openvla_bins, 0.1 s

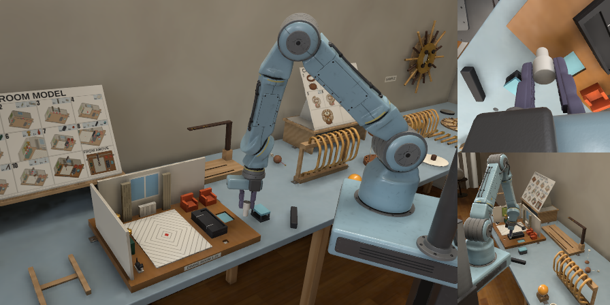R 66 158 1179, -9 96 28, -99 -5 -13, 22. Base. Camera 702, 7 -91 -40

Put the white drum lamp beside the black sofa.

116 133 115 127 128 128 0 128 128 128
